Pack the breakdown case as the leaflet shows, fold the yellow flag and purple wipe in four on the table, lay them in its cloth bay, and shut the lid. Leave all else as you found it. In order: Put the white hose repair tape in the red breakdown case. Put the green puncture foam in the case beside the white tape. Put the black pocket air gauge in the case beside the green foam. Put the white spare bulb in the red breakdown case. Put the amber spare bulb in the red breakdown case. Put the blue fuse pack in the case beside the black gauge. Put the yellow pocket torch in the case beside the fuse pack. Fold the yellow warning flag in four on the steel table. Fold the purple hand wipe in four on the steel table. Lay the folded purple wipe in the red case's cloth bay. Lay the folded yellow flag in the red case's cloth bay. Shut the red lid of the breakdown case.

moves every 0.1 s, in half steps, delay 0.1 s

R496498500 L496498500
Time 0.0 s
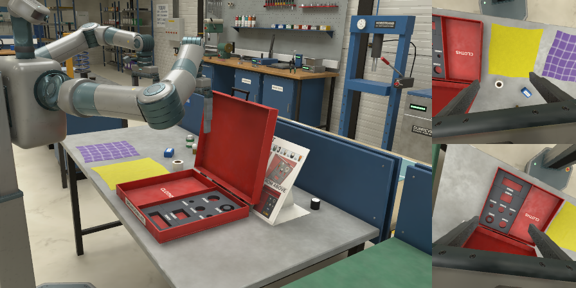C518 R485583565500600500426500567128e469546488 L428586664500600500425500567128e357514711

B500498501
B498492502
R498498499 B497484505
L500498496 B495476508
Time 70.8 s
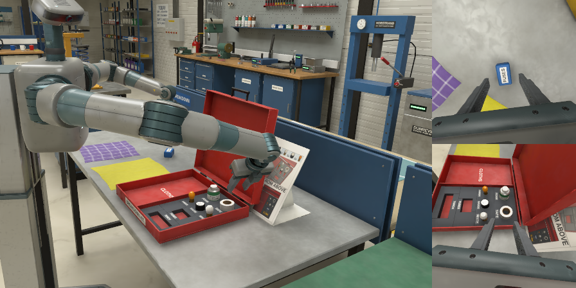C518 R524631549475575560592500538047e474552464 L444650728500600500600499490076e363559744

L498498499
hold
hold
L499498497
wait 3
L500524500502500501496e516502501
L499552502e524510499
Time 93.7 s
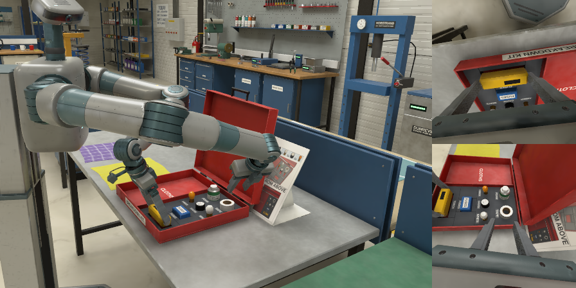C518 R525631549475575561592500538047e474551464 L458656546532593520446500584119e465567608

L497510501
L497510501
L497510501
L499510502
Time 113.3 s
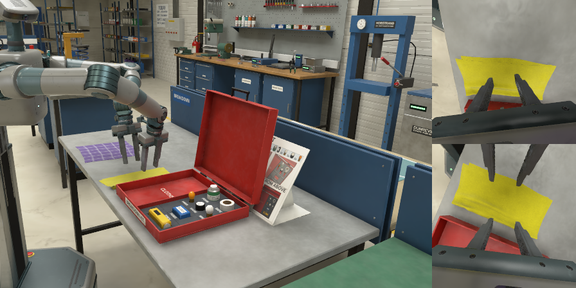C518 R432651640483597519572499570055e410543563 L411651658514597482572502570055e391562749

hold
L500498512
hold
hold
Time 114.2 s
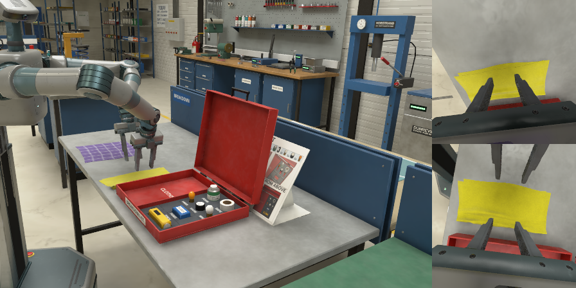C518 R428650639484596525584500555055e407543556 L411650664513597480584500555055e388560758

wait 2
R497532498 L499534494498502499500
R496566495500502500500 L499566490
R496578495 L497580489
R498566499e505560503 L499566494
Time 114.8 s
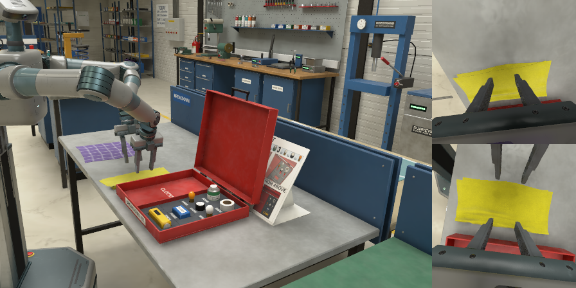C518 R427655638484596524584500555055e407545556 L411655664514597479584500554055e388563757

R498550499e500552500 L498550496500500500500
R496542500 L496542500
R496526500 L494528501
R499514502 L498514503
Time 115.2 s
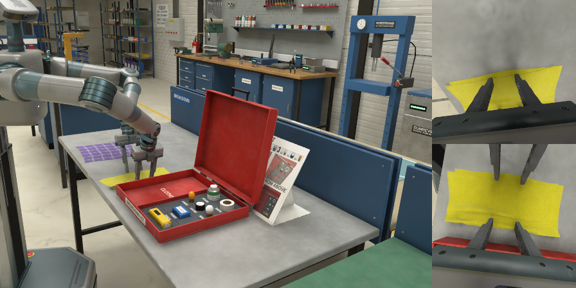C518 R427665638484595525584500554055e408554556 L411665662513597479584500554055e388570755

hold
hold
hold
R497504501 L499504502
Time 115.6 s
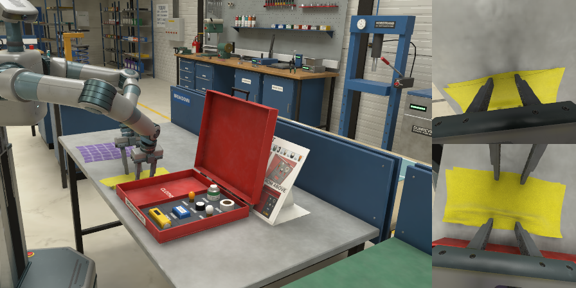C518 R427666638484596525584500554055e408555557 L411666662513597479584500554055e387571755

R497504501500500500495 L499506502500500500495
hold
R497504501500500500495 L497506501500500500495
hold
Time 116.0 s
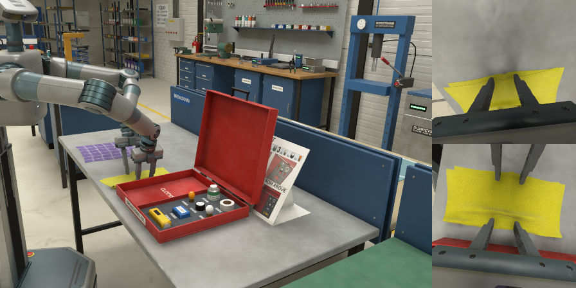C518 R427666638484596525584500554045e408555557 L411667662513597479584500554045e387571755

R497504501500500500495 L497506501500500500495
hold
R497504501500500500495 L496506502500500500495
hold
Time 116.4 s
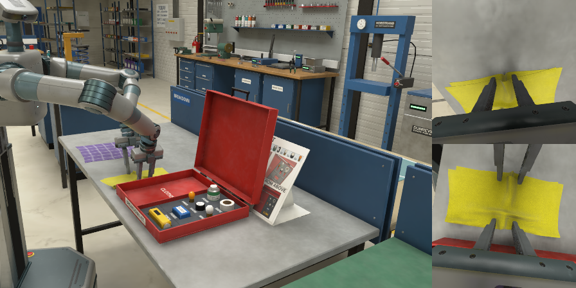C518 R427666638484596525584500554036e408555557 L411667662514597479584500554036e387571755

R497504501500500500495 L498506503500500500495
hold
R497504501500500500495 L499506502500500500495
hold
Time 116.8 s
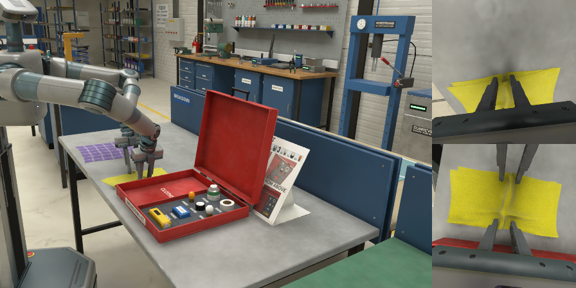C518 R427666638484595525584500554026e408555557 L411667663514597479584500554026e387571755

R497504501500500500495 L497506501500500500495
hold
R497504501500500500495 L496506502502500501495
hold
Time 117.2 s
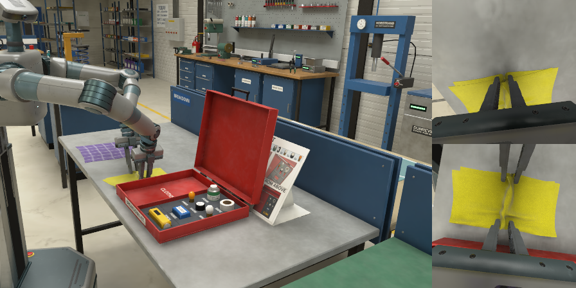C518 R427666638484595525584500554017e408555557 L411666662514597479584500554016e387571755

R497504501500500500495 L496506502500500500495
hold
R497504501500500500496 L496506502500500500497
hold
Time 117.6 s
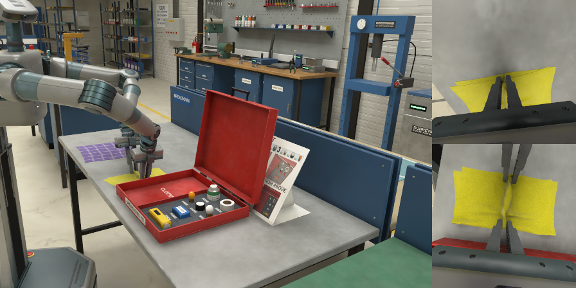C518 R427666638484595525584500554009e408555557 L411666662514597479584500554010e387571755

R497504501498500499497 L496506502502500501497
hold
R497504501500500500497
R497504501500500500500
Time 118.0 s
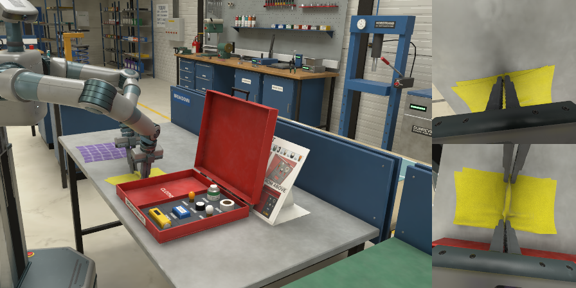C518 R427666638484596525584500554003e408555557 L411667662514597479584500554007e387571755

L496506502500500500497
R496500500 L496502502
R496494500 L496496502
R498488499500500500504 L496490502
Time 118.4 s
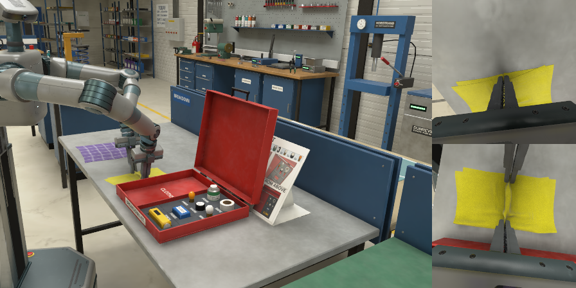C518 R427666638484596525584500554003e408555557 L411666662514597479584500554003e387571755

R498480499 L497482501
R497466501 L497466501
R497458501 L497458501
R496464502 L498464503
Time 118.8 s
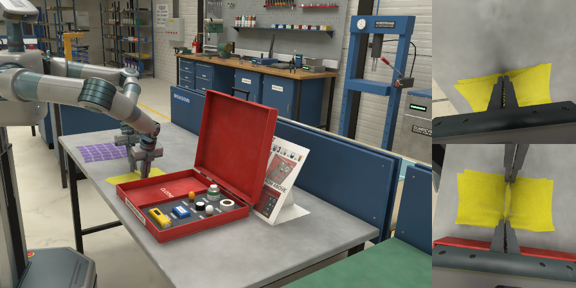C518 R427663638484595525584500554003e407554556 L411663662514597479584500554003e388570755

hold
hold
hold
hold
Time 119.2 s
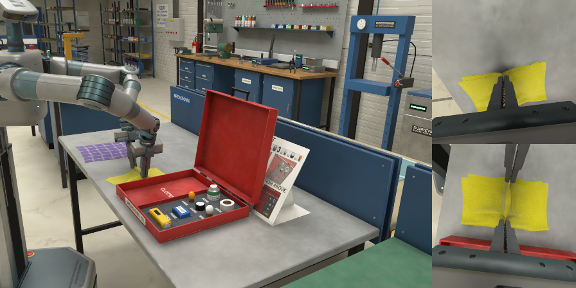C518 R427660638484595525584500554003e407551555 L411660663514597479584500554003e388567756

hold
hold
L497498501
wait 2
R505460508505500492500 L504462505504500493500
R513424513511500483500 L514426511510500485500
R525396520516500475500e481444467 L526398519515500476500
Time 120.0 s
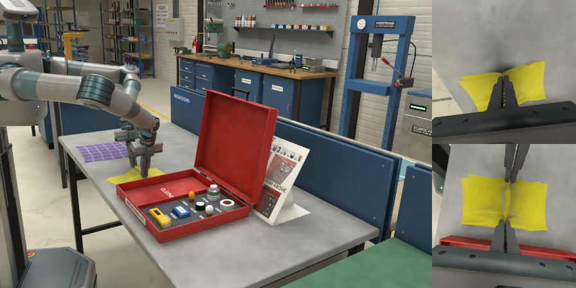C518 R428657638486595526584498554003e407551554 L412657663515597480584498554003e388566756

R533396523517500473500e480446468 L534396526520500472500
R545408533519500469500 L547410534522500469500
R556424539520500468500 L557424540523500467500
R567436547524500465500 L570438546521500466500
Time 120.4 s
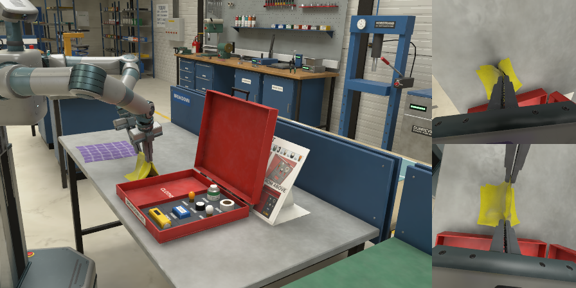C518 R434641642501593536582479553003e403541549 L418641667531595490583479552003e389553754

R574444551524500465500 L577444550522500464500
R578448553525500464500 L579450554522500464500
R571456549522500464500e504508505 L571456549522500464500
R527486521516500475500e496514491 L527488521516500475500
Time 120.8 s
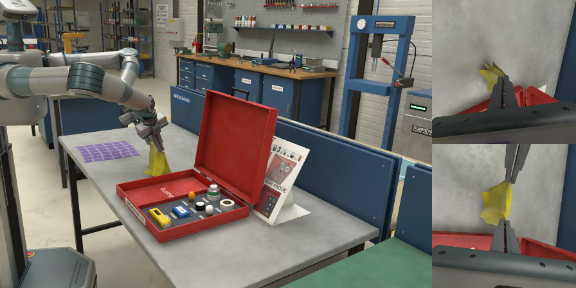C518 R447632651519586548576457549003e402540547 L431632675548587502576457548003e389544753

R475520487e483524466 L475520487
R433548460e474538451 L433548460
R415556447 L415554447
R407556442 L407556442
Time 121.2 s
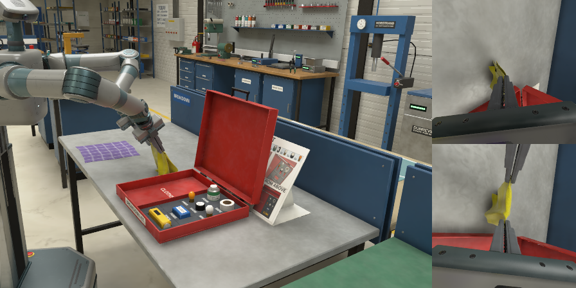C518 R444635649526581552572448546003e400543542 L428635674556583506572448546003e391545748

R402556441 L403554440
R404558442 L405558441
R410560448e452552442 L409560446
R423566454e459550456 L423568454
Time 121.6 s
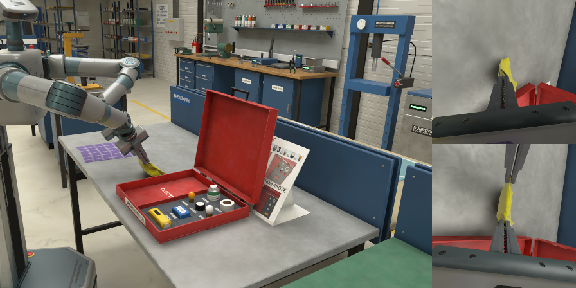C518 R428645639526581552572448546003e392553531 L413645663556583506572448545003e394555736

R433572460e465552466 L433572460
R442578468e469558474 L443576467
R450574471e471558479 L450574471
R464552482e481540488 L463554479
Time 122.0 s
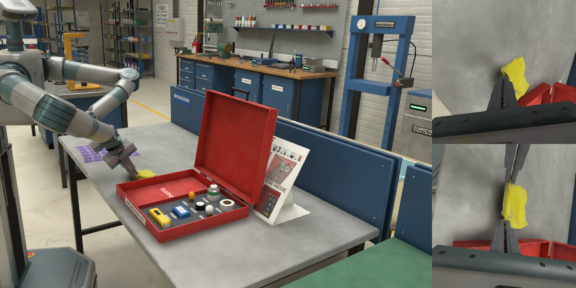C518 R418657632526581552572448546003e385562524 L402657657556583507572448546003e395567725

R479528489e490520494
hold
hold
hold
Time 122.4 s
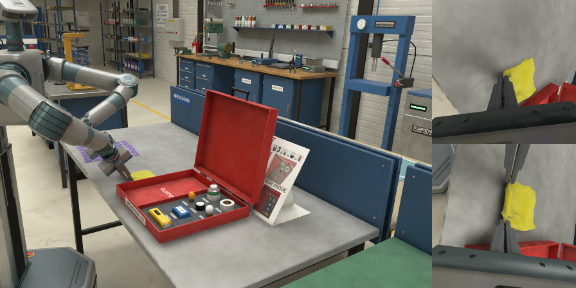C518 R414662630526581552572448546003e382567522 L398663654556583506572448545003e394573720

hold
hold
R499498502500500500525 L497498501500500500525
hold
hold
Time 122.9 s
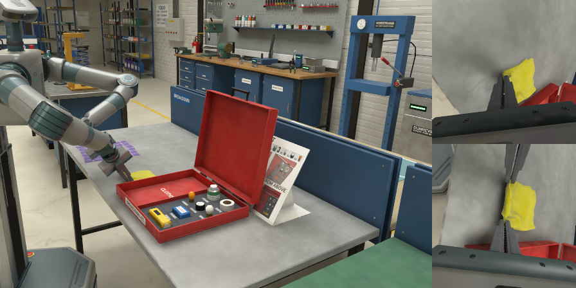C518 R414662630526582552572448546015e382567522 L398663654556583506572448545012e394573721

L499498502
R496494500 L497494501
R485474493 L487474494
R477450488498500499500 L475452487500498500500
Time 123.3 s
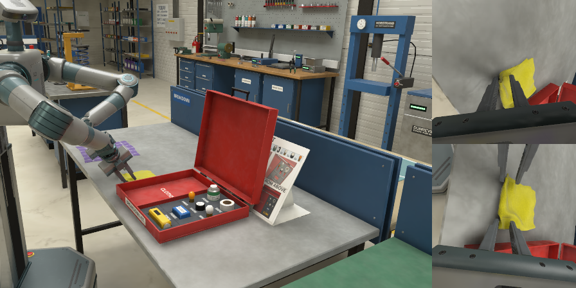C518 R414662630526582552572448546028e382567522 L398662654556583506572448545028e394573721

R485432490494496501500 L473432490498494503500
R503430502486492503503 L481428500495488511503
R545450526472482506500e573434569 L496448526490476524500
R584476550456472510500e612452619 L507476549483462539500
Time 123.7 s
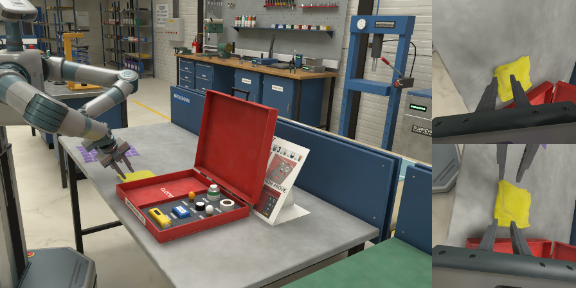C518 R413652628524584549571450550031e381560520 L395652653552585507572451549031e395568719

R611496567444464514500e636458667 L514496565478452550500
R620502575440460517504 L514502568477446556504
R620498575438458516500 L514500565477444556500e470522623
R616496570441460515500 L510500560475446555500
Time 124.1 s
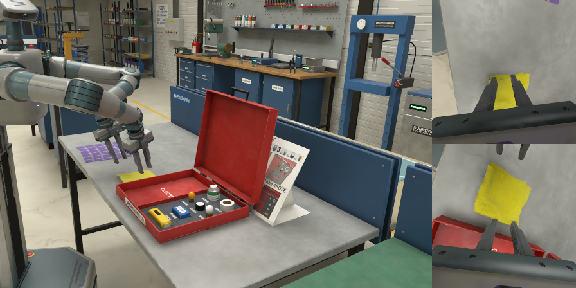C518 R432652638509597524561475575035e401552543 L397651663524597508565478572035e393567737

R590492556452468513500 L506498546481458542500
R552492535 L504498528487474525500
L500498512
hold
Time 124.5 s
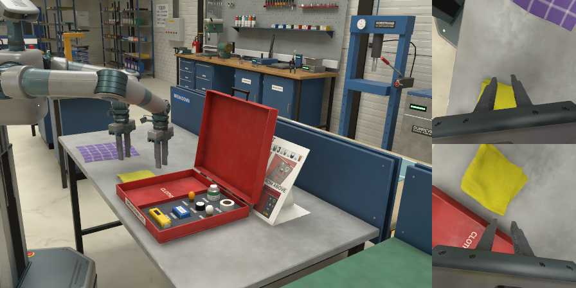C518 R446651647500600500548500588035e413548575 L399651670501600500550500587035e388570753

hold
hold
hold
R499500502
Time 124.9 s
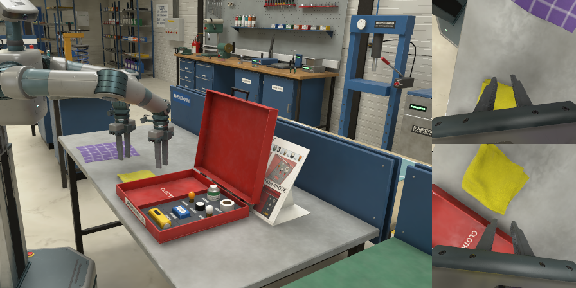C518 R446651647500600500548500588035e414548576 L399651670500600500549500587035e388571754

R499500502 L499500502
L499500502
hold
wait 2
B500499503
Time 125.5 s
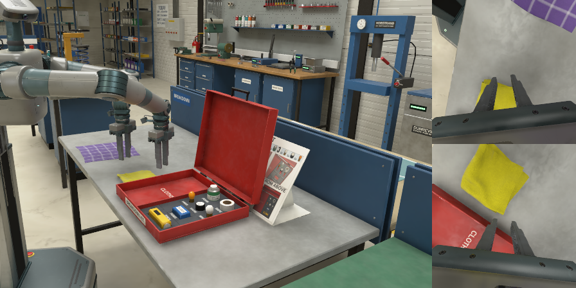C518 R447651647500600500548500588035e414548576 L399651670501600500549500587035e388571754

B499498510
B497496519
B495494529
B494491539
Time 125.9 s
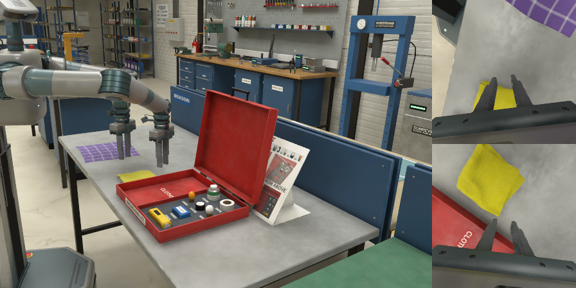C518 R446651652500600500544500590035e416548579 L398652674500600500546500589035e385571756

B493489548
B493487556
B492486563
B491485569
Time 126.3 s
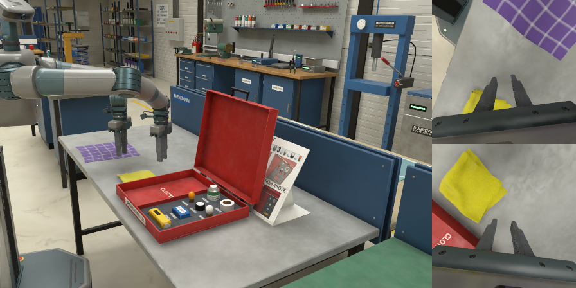C518 R443651671500600500531500595035e423548593 L392651686501600500532500595035e368571764

B490484574
B490483578
B490482580
B489481582
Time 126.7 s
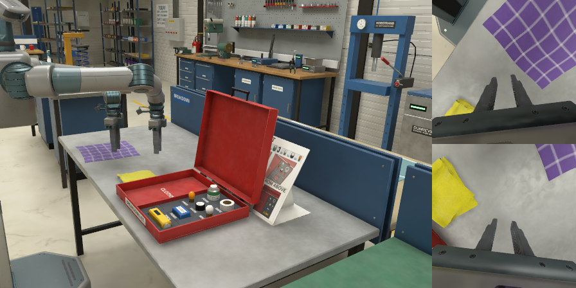C518 R432651699500600500509500600035e430548618 L379651702501600500510500599035e340571773

B489481582
B489482582
B490482579
B490483576
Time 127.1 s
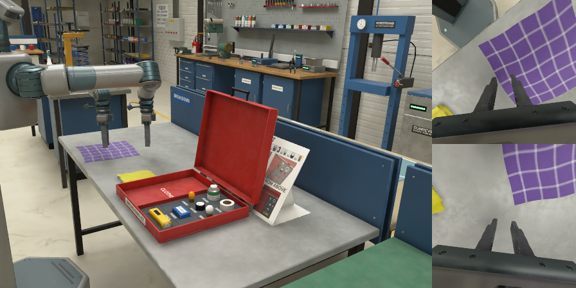C518 R415651725500600500484500599035e432548646 L363651715501600500486500599035e307571774

B491484571
B492486566
B492487559
B493488552
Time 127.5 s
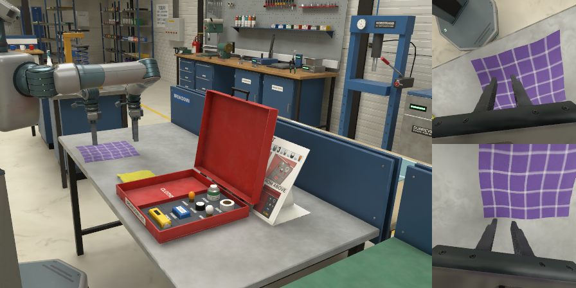C518 R395651744500600500464500593035e428548671 L346651723501600500466500594035e278571770

B494490543
B495493534
B496495524
B498497515
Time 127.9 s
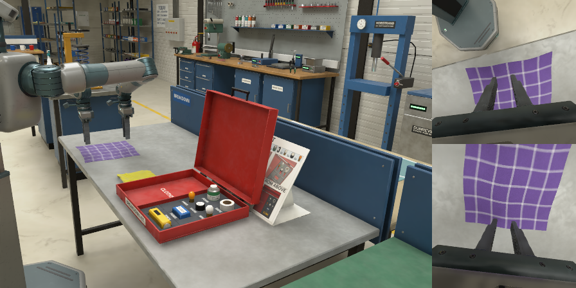C518 R382651753500600500453500588035e423548686 L336651726501600500455500589035e261571763

hold
hold
hold
hold
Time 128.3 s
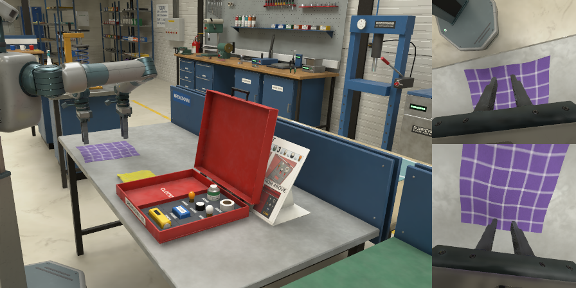C518 R380651754500600500452500588035e422548688 L334651727501600500453500588035e258571762

hold
R514498490500502500500 L501498498
R528498482500504500500 L506496499500502500500
R528498482
R516498489500504500500
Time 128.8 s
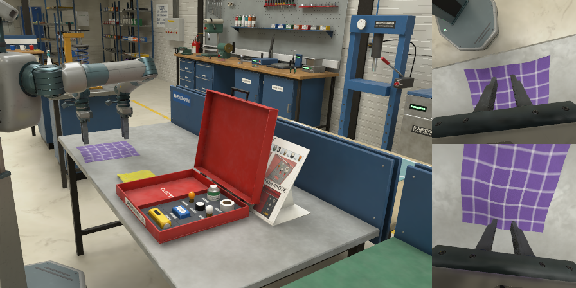C518 R382651753500600500453500588035e423548687 L335651727501600500453500588035e258571762

L501498498
hold
hold
R497526501 L497528501
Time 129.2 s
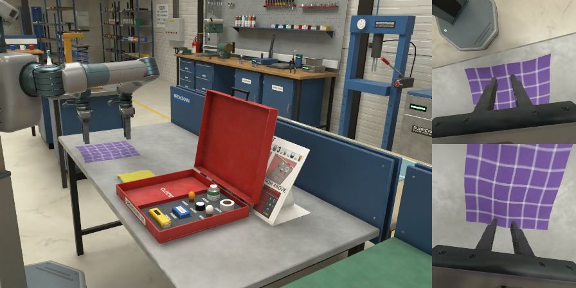C518 R384651752500600500454500589035e425548685 L335651727500600500454500589035e259571762

R496556502500498500500 L497558501499500502500
R496576502 L496578502499498502500
R495576504 L497576501
R496562502 L496562502
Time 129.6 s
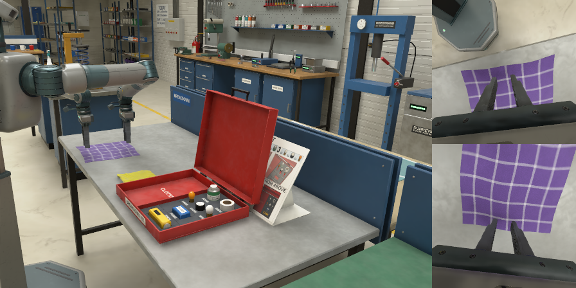C518 R384658752500600500454500589035e423553687 L335658727500600500454500589035e259575761

R496546500 L497546498
R499526497 L498526499
hold
hold
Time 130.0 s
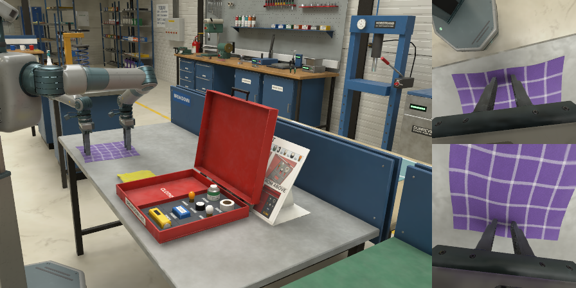C518 R383667753500600500453500589035e422559688 L335667727500600500453500588035e259581760

hold
hold
hold
R498506499498498499495 L498506499500500500495
hold
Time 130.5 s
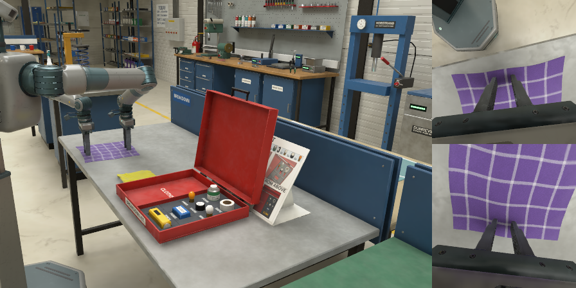C518 R383667753500600500453500588035e422559688 L335667727500600500453500588035e259581760

R499506497500500500495 L498506499500500500495
hold
R499506497500500500495 L497506498500500500495
hold
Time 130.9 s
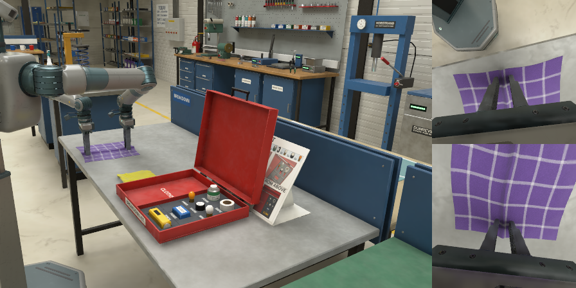C518 R383667753500600500453500588025e421559688 L335667727500600500453500588026e259581760

R499506497500500500495 L496506500500500500495
hold
R499506497500500500495 L497506501500500500495
hold
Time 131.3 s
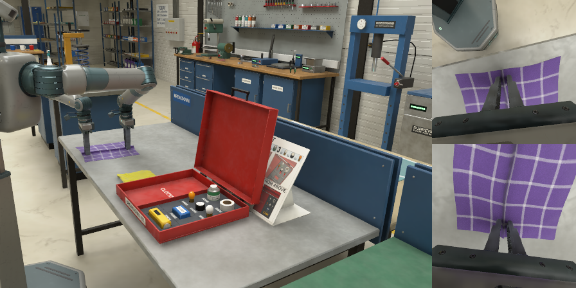C518 R383667753500600500453500588016e421559688 L335667727500600500453500588016e259581760

R499506497498500499497 L497506498500500500497
hold
R499506497500500500497 L497506498500500500497
hold
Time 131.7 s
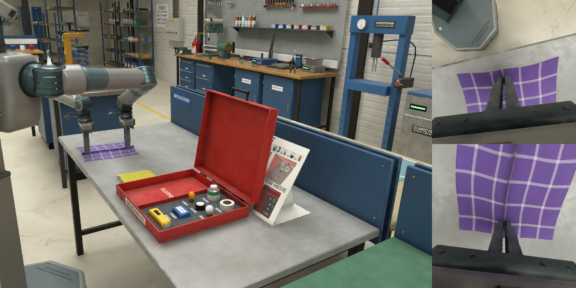C518 R383667753500600500453500588006e421559689 L335667727500600500453500588007e259581760

hold
R499502497 L496500500
R499496497 L496496500500500500497
R499490497 L497490501
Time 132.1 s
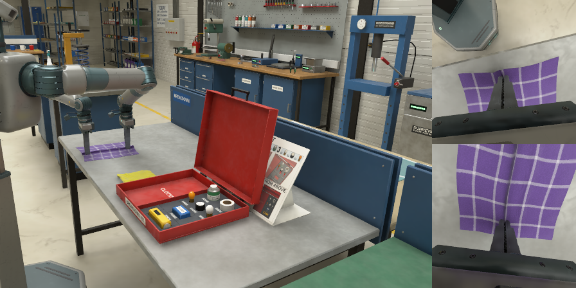C518 R383667753500600500453500588002e422559688 L335667727500600500453500588002e259581760

R499480497 L498480499
R497466498e498476503 L498466496500500500504
R497456498e501472503 L498458496
R497464498 L497464498
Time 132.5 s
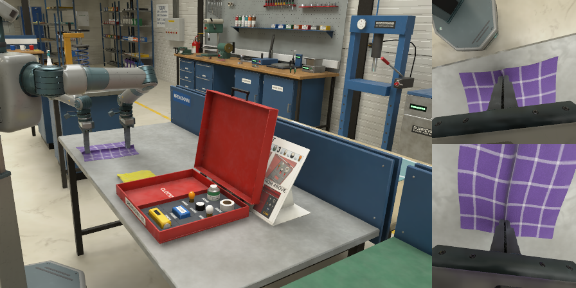C518 R383665753500600500453500588002e422557688 L335665727500600500453500588002e259579760

L498480499
hold
hold
hold
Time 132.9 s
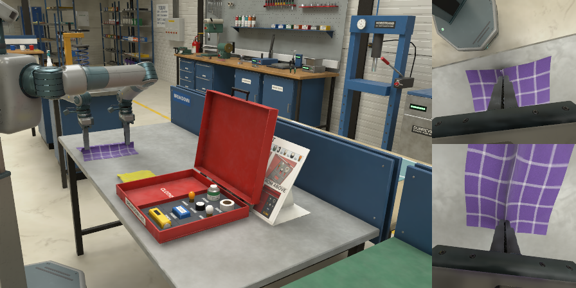C518 R383661753500600500453500588002e422554688 L335661727500600500453500588002e259577761

hold
hold
R498498499
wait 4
L498498496
hold
hold
hold
R501460494 L500462496
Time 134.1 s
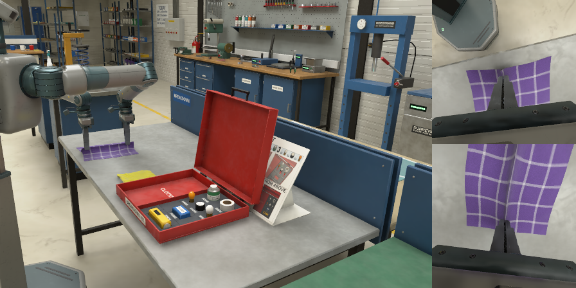C518 R383661753500600500453500588002e422554688 L335661727500600500453500588002e259577761

R504424490 L504424490
R508392484 L509394482
R511388471 L512388470
R518392460 L518392460
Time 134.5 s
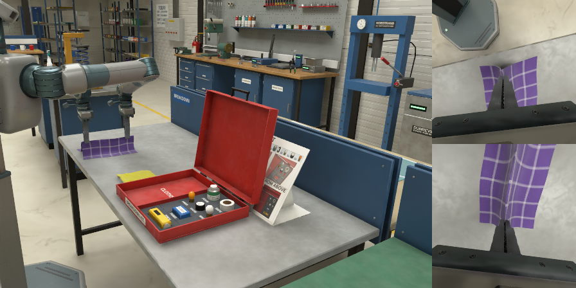C518 R384649751500600500453500588002e425549685 L336649726500600500453500588002e260571762

R525398449e533440450 L525400449
R532408437e539444437 L530408436
R532422437e535452440 L530422436
R510462476 L509462475
